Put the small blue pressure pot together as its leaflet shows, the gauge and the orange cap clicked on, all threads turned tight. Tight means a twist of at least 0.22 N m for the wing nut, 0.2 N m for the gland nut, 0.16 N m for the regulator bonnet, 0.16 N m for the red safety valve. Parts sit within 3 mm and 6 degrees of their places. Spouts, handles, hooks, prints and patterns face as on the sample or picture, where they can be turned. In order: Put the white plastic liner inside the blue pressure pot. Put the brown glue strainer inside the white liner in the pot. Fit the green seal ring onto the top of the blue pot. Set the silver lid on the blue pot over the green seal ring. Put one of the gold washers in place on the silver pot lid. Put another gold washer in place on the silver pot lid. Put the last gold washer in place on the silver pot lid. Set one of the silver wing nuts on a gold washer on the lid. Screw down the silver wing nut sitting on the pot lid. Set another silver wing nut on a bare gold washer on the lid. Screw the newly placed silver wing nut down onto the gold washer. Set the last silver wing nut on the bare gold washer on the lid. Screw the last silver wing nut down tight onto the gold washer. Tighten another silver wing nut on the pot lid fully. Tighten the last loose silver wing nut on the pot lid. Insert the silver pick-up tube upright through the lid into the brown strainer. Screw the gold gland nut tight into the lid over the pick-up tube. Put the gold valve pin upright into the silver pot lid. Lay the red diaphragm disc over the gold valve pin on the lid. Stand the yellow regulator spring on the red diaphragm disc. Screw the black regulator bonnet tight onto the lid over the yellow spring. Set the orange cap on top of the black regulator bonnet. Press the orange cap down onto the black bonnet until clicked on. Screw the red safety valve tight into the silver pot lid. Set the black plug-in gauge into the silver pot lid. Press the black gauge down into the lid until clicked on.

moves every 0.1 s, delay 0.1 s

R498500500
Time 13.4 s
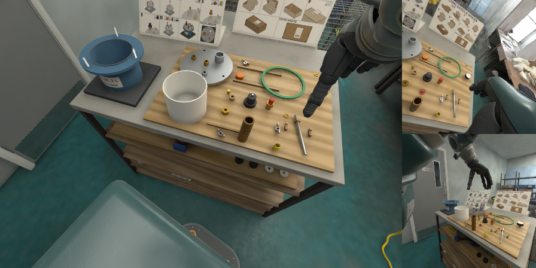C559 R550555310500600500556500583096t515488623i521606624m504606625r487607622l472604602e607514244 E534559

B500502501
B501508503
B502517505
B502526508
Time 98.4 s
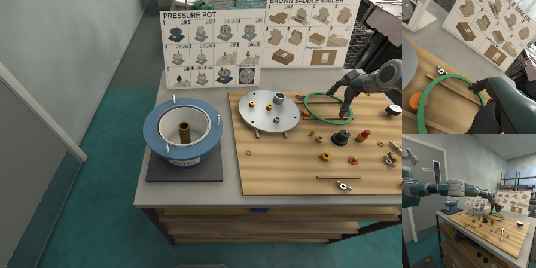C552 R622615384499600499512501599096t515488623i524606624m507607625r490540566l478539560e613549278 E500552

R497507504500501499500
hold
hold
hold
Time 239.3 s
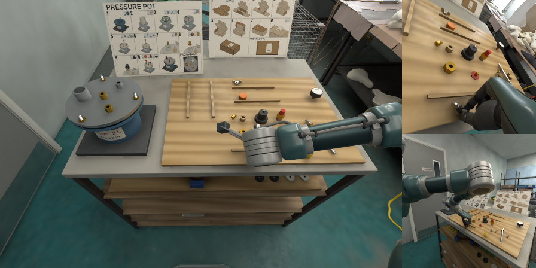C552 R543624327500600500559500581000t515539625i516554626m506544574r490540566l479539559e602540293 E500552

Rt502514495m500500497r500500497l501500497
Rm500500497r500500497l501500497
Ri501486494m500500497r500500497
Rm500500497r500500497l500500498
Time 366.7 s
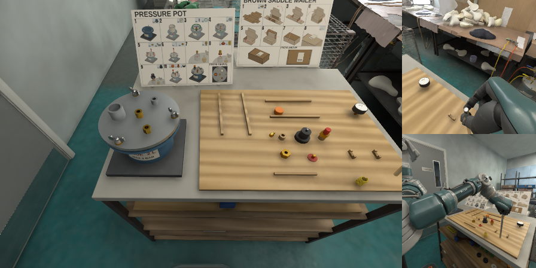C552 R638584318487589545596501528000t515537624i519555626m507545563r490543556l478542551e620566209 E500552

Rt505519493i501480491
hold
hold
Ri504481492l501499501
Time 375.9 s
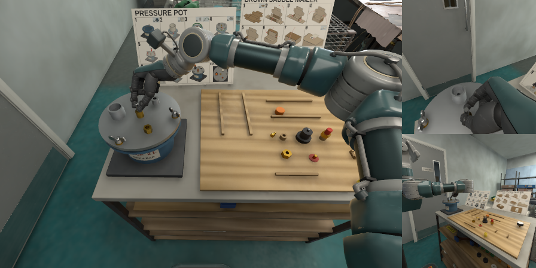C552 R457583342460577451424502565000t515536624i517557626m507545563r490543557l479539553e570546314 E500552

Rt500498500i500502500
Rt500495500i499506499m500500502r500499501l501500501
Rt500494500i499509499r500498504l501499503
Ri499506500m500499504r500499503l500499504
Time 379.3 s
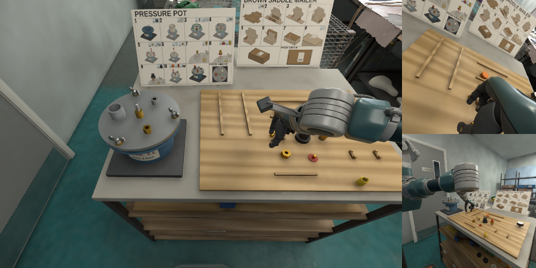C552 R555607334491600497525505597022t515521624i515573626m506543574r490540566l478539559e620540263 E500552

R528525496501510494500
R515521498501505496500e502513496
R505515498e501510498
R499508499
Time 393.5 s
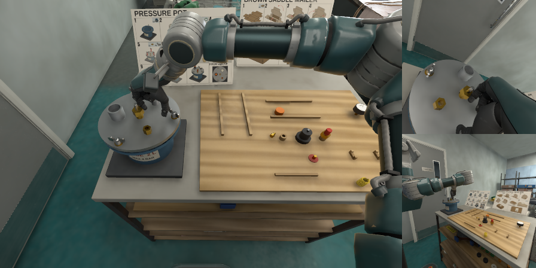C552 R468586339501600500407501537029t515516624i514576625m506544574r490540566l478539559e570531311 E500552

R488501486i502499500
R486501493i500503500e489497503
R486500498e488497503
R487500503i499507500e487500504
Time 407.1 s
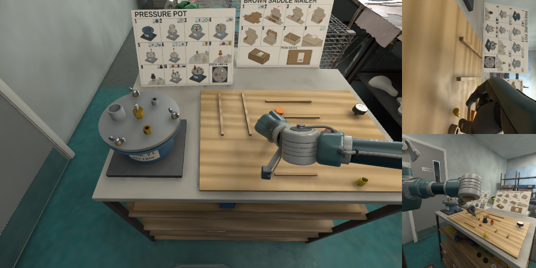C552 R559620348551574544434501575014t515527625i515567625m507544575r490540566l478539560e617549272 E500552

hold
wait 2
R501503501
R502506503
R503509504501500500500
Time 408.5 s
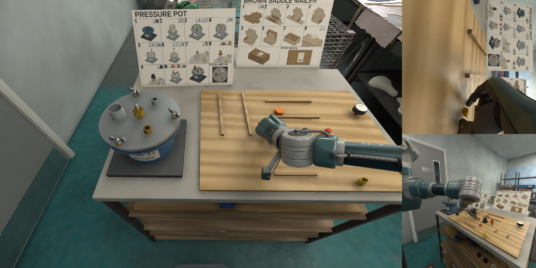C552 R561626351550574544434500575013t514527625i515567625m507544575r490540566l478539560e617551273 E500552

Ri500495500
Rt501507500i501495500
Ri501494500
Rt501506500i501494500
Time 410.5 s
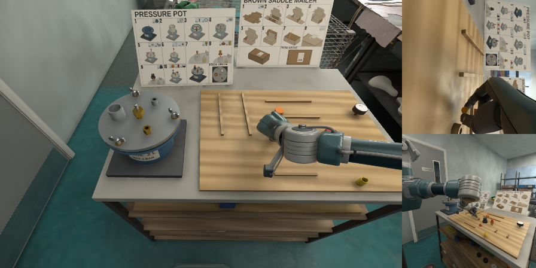C552 R561621351549576543434500575001t515537625i516560626m507544565r490541557l479540552e618549270 E500552

R503492500492500511500m500500501r500501501
R504495500490500514500
R506495500489500515500m500500502l500500501
R506496500489500515500
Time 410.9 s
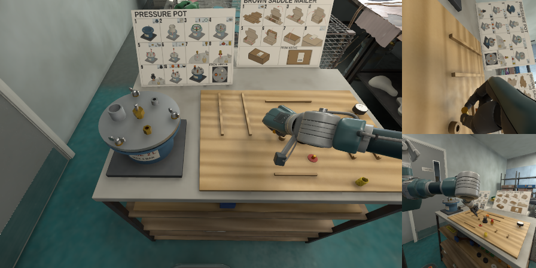C552 R563619351535588533434499575001t515536625i516560626m507544565r490542558l478541553e620547266 E500552

R506497500489500515500
R506499500488500515500
R506499500488501515500
R506498499489501515500
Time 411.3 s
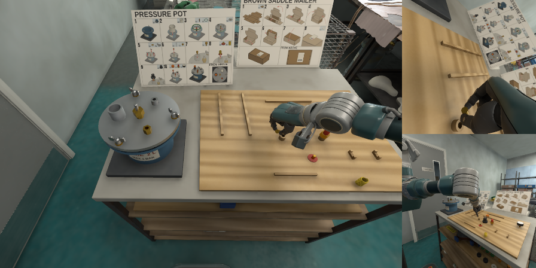C552 R565619351515598516435497576001t515536625i516560626m507544567r490542558l478540553e621545262 E500552

R506498499489500515500
R506499499489500515500
R506499500488500515500
R506499500488500515500
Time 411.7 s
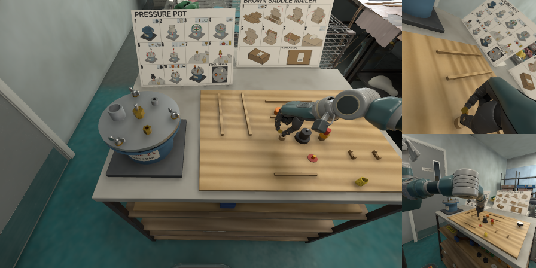C552 R568619350490599497436496577001t515536625i516560626m507544567r490542558l478540553e621546262 E500552

R505499499489500515500r500499501
R506500499489500515500
R506499499489499515500
R505499499489499514500
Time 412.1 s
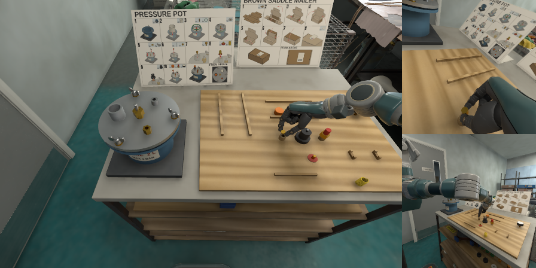C552 R570618350471594482437495577001t515536625i516560626m507544567r490541559l478540553e620549265 E500552

R505500499490500512500
R503500500492500510500
R502500499495500507500
hold
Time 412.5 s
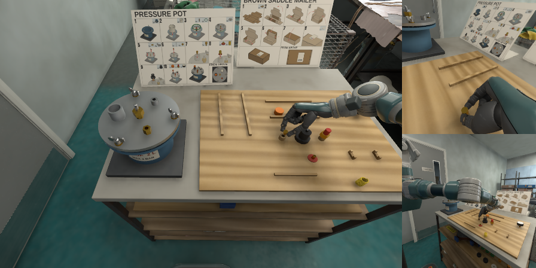C552 R571618350455584470437495578001t515536625i516560626m507544567r490541559l478540553e618552269 E500552

R500499499499500501500
hold
hold
hold
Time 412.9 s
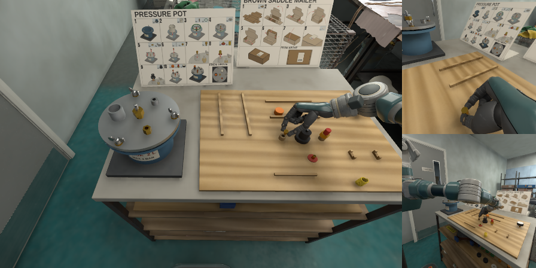C552 R571618350454583468437495578001t515536625i516560626m507544567r490541559l478540553e617553270 E500552

hold
hold
R498499498
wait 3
R498501500499500501500e498507504
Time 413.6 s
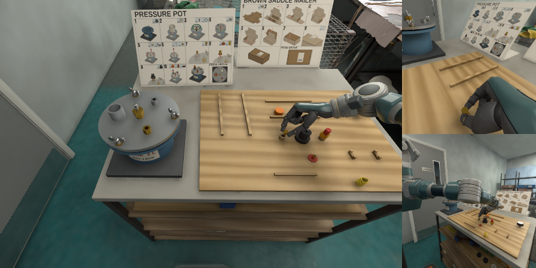C552 R571618350454583468437495578001t515536625i516560626m507544567r490541559l478540553e618553270 E500552

R498504501497500503500e497511504
R499507500
R499507499
R499506499
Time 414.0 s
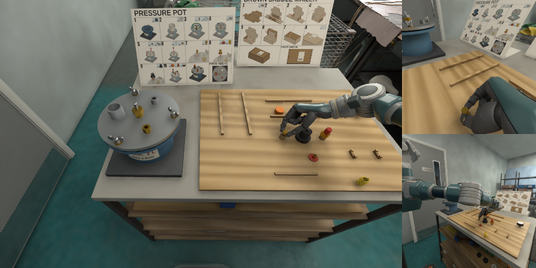C552 R571620350451580466438495578001t515536625i516560626m507544567r490541559l478540553e617555271 E500552

R499506499
Re499507500
hold
R499500498
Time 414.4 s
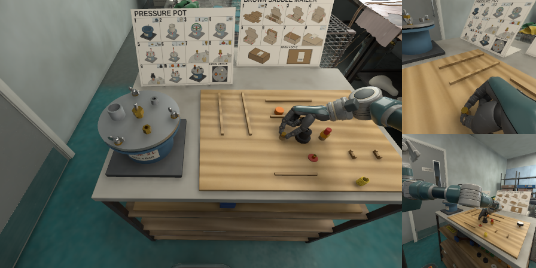C552 R571622350451580466438495578001t515536625i516560626m507544567r490541559l478540553e617557272 E500552

hold
Rt501505499i501495499
Rt500502500i500498500
Rt500499500i500501500
Rt500499500
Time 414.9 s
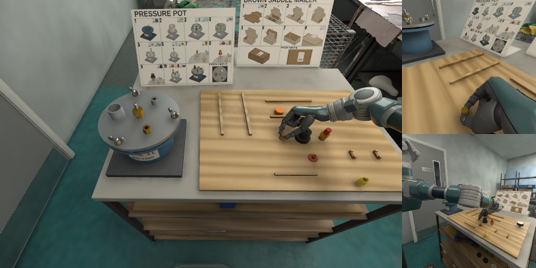C552 R571622350451580466438495578002t515536625i516561627m507544567r490541559l478540553e617558271 E500552

Rt500498499i500502499
Rt500497500i500502500
Rt500493500i499505500m500500501r500500501l500500501
Rt500493500m500500502r500500502l500500502
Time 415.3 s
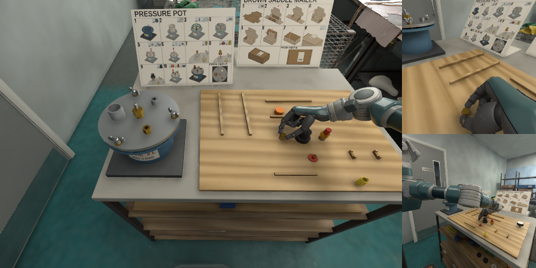C552 R571622350451580466438495578006t515533625i516563626m507545567r490541559l478540554e617558271 E500552

Ri500503499m499501503r500500503
Ri500501499m499500502r500500503l500500502
Rm500500502r499500503
Rm500500502l500500502
Rm500500502r500500502
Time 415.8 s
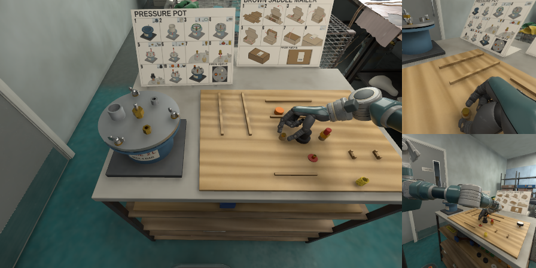C552 R571622350451580466438495578014t515527624i515567625m506545571r490541564l478540557e617558271 E500552

Rm500500502l500500502
Rt500501500i500499500
Rm500500502r500499501
Rl501499501
R499498499m500499501
R499491499m500499501
R499484499e502501496
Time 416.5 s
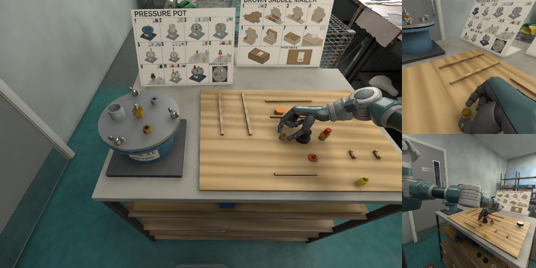C552 R571621350451580466438495578012t515528624i515566625m506544574r490540566l479539559e617557271 E500552

R499482499e502500495
R499484499e501498498
R499490499e500497500
hold
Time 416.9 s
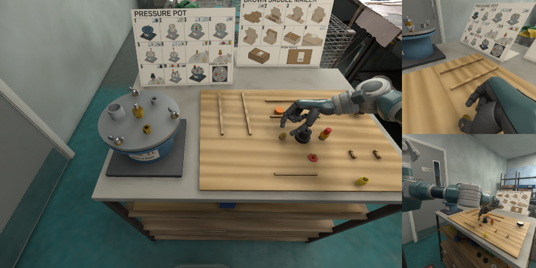C552 R571615350451581466438495578012t515528625i515566625m506543574r490540566l479539559e618556270 E500552

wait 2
Rt500499500i500502501
Rt500490502i499512502
Rt500477502i499525502
Rt500467499i500533498
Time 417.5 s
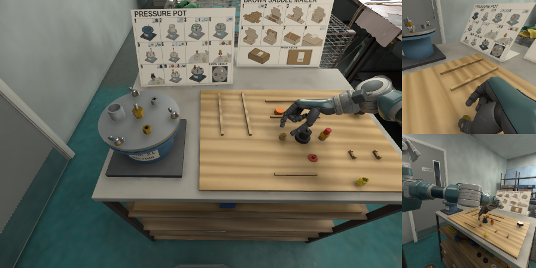C552 R571615350451580466438495578021t515522626i515574627m506544574r490540566l479539559e618556270 E500552

Rt500470497i501526496
Ri501514496
hold
hold
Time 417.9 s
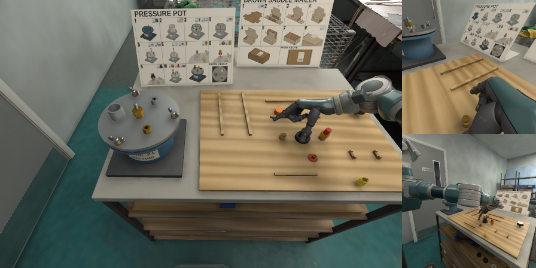C552 R571615350451580466438495578068t515489623i515602625m506544574r490540566l479539559e618556270 E500552

hold
hold
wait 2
R499495499500502499500t500507501i500498500
R499492499501504496500t500513501i500493500
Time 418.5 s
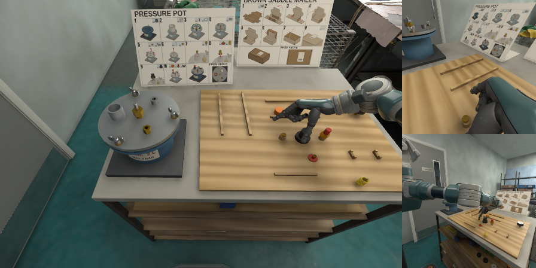C552 R571615350451581466438495578069t515488623i515601625m506544574r490540566l479539559e618556270 E500552

R498493498502506493500t500515500i500490500
R498496497503509490500t500512495
R497499498504511488500t500512488i500492491
R497501498504511487500t501512484i500489484
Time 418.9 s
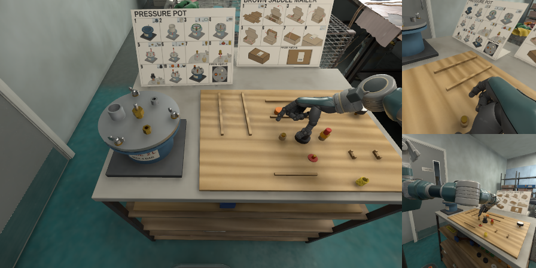C552 R571613350460588476448500586043t515508619i515588624m506544574r490540566l479539559e621553263 E500552

R497502498504511487500t501510487i501490483
R497503497504512487500t501511493i501491490
R497503497504512487500t501510498i501490497
R496503498504512487500t501510499i501490499
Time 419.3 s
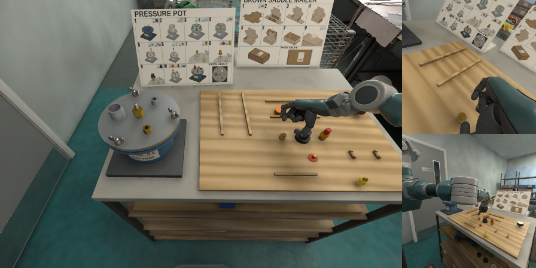C552 R571615350475596487464503593022t517522607i516574608m506544574r490540566l479539559e622550258 E500552

R496505498504512487500t500500499i501498499
R497506498504512487500t501509497i502491496m500500498r500500498l500500498
R497506498504510488500t500497500i500497500m499500500r500500501l500500501
R497507498503509489500t500501501m500500501r500500501l500500501e497497506
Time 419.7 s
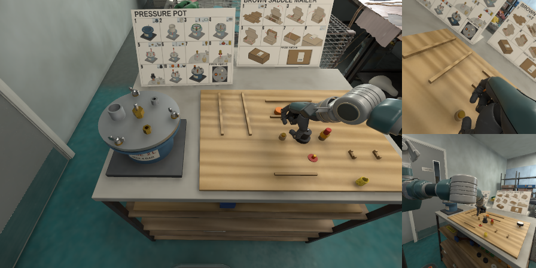C552 R570617350490599495480503598011t517528605i518566606m506544573r490540565l479539558e622550258 E500552

R498508499502507492500t500499501i500501502m500500501r500500501
R499506500502504495500t501511497i502490496m500500498r500500498l501500498
Rt500501500i500500501m500501500r500500499l501500500
R499501499t500499501i499502501m500500501r500500501
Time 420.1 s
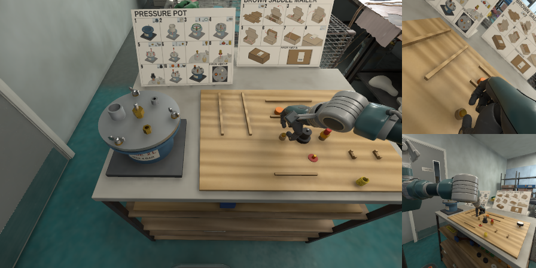C552 R571620350499600499488501599004t518532605i519560605m506544573r490540565l479539559e622549260 E500552

Rr500500501l500500501
hold
R499499499
hold
R499500499
R500505499
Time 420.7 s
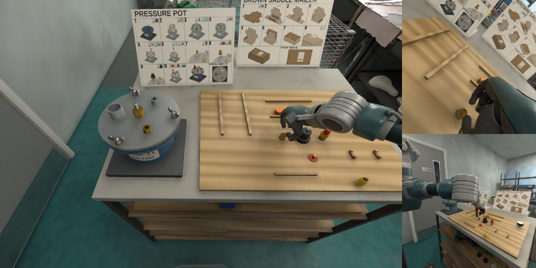C552 R570620350499600499488501599011t517528607i517565608m506543575r490540566l479539560e622549260 E500552

R500509499500501500500
R500510499
R500509499
hold
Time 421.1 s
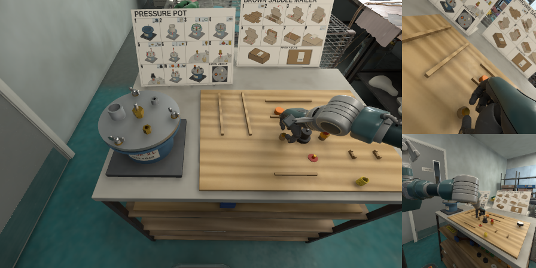C552 R571623350499600499489501599011t517528607i517565608m506543575r490540566l479539560e621550261 E500552

R499501499501500499500
hold
hold
Rt500503500i500497500
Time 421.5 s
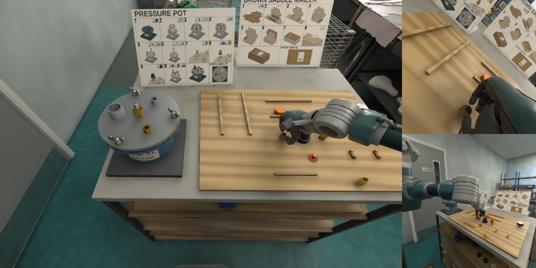C552 R571625350500600499489501599011t517528607i517565608m506543575r490540566l479539560e621551261 E500552

Rt500505500i500495500
Ri501495500
Ri501495500
Rt500502500i501495500
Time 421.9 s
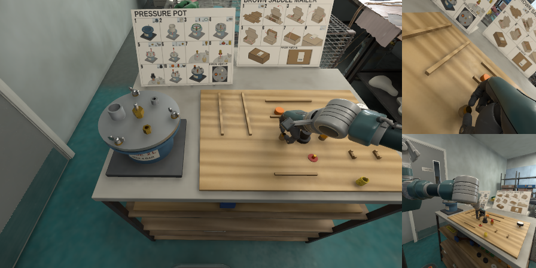C552 R571625350500600499489501599004t517533607i518560608m506543574r490540566l479539560e621551261 E500552

Ri500495500
Rt500498499i500499499
Rt500500498i500498498m500500499r500500499l500500499
Rt501503497i501496497m500500497r500500497l500500497
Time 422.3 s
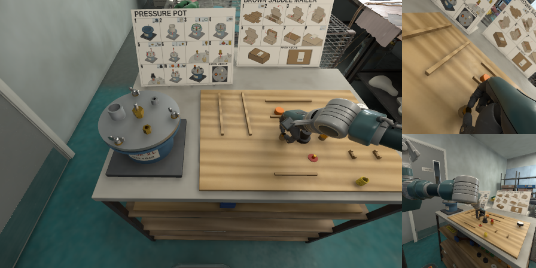C552 R571625350500600500489500599003t517532606i518558607m506543574r490540566l479539559e621550261 E500552

Rl501500497
Ri501495498m500500497r500500497
Rt500503499m500500497r500500497l501501498
Rm500500497l500500498
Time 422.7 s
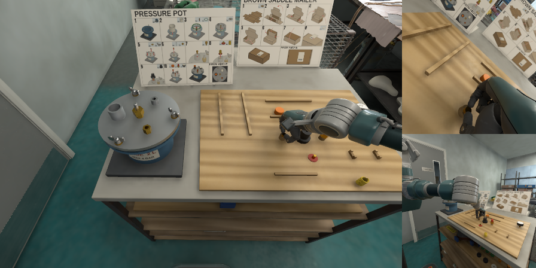C552 R571625350500600499489501599002t518534605i519558608m506544570r490540562l479540556e621550261 E500552

R499498499m500500497r500500497l500500498
R499491499m500500497r500500497l500500498
R497482499
R490471498500498500500m500500497r500501497l500501498
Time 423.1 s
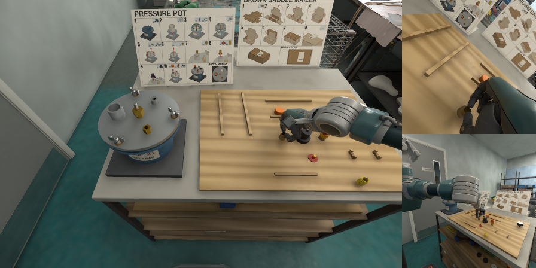C552 R571622350500600499489501599002t518534606i519558608m506544567r490540559l479540554e621550261 E500552

R480464498499496500500
R465468499499493500500
R452476499499490500500m500501498r499501499l500501499e491488523
R447480498499488500500e488486527
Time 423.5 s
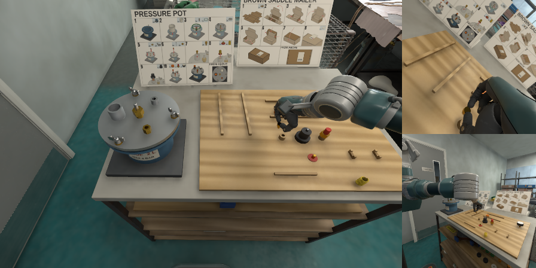C552 R560609349500600498481501598002t518534606i519558608m506544565r490541557l479541552e621547263 E500552

R447480497499488500500
R447481496499489500500m500501499r500502499
R447481497500489500500
R446481497499489500500
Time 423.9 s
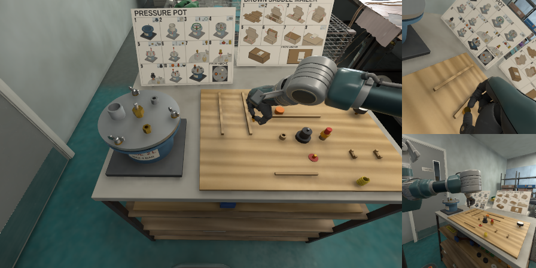C552 R535599348501600497463503593002t518534606i519558608m506545563r490543556l478542551e612540279 E500552

R447481497499488500500e475485531
R447481498500488500500
R447481498500489500500
R447481497499489500500
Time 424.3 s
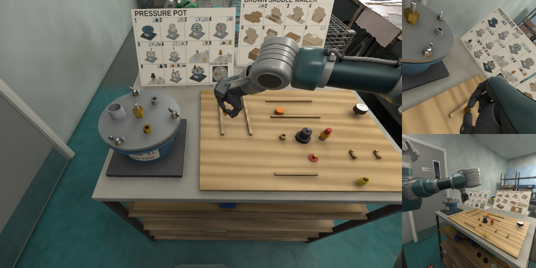C552 R512592347502600496447504585003t518534606i519558608m506545563r490543556l478542551e600534293 E500552

R447481497499489500500e467487526
R447481497499488501500e464486524
R447481497499488501500
R448481497500489500500
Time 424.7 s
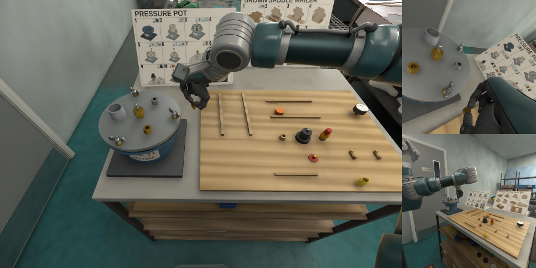C552 R492585346502600495434506575003t518534606i519558608m506545563r490543556l478542551e588530302 E500552

R448481497500489500500
R447480497500489500500
R447481497499489500500e455492514
R447481497499488500500
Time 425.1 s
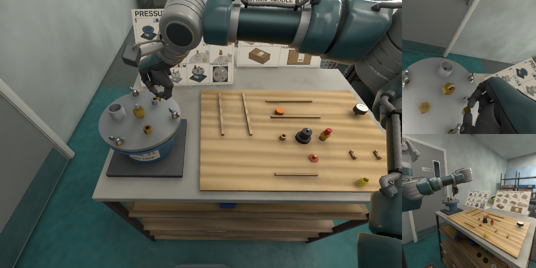C552 R467576345504600494421507562003t518534606i519558608m506545563r490543556l478542551e565526311 E500552

R448482497500489500500
R450490497500489500500
R455499497500490501500
R468513498500493501500e471510505
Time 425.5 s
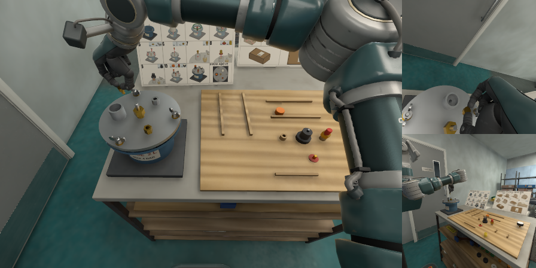C552 R448571344505600494413508549003t518534606i519558608m506545563r490543556l478542551e550525315 E500552

R483524498500497500500
R494524498500499500500
R499517498
R500509499
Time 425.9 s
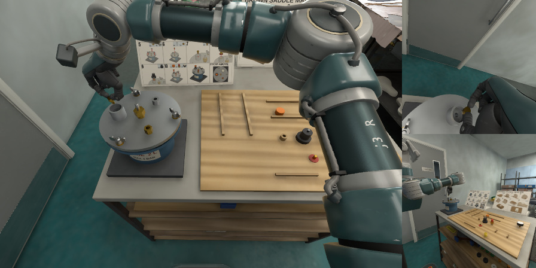C552 R441580343505600494411508544003t518534606i519558608m506545563r490543556l478542551e542530316 E500552

hold
hold
hold
R500500499498500501500
R501500499496500503500
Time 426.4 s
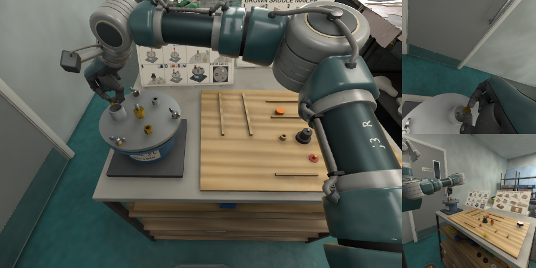C552 R441581343505600493411507544003t518534606i519558608m506545563r490543556l478542551e542532317 E500552

R501501499494501504500
R501502499493501504500
R501504499494500503500
R500507500497500502500
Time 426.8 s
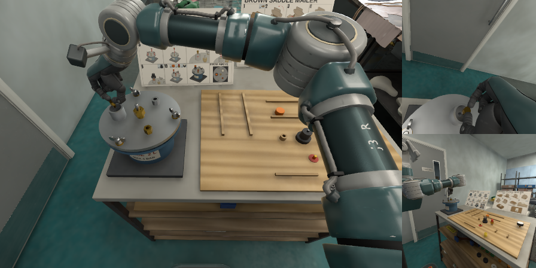C552 R441582343500599485411507545003t518534606i519558608m506545563r490543556l478542551e544535317 E500552

R499508499
R500508498
R500505498
hold
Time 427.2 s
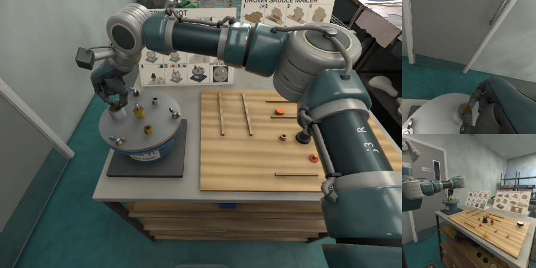C552 R441585343498598482411506544003t518534606i519558608m506545563r490543556l478542551e545538318 E500552

R499500499
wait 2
R499501499
R499502499
R499503499
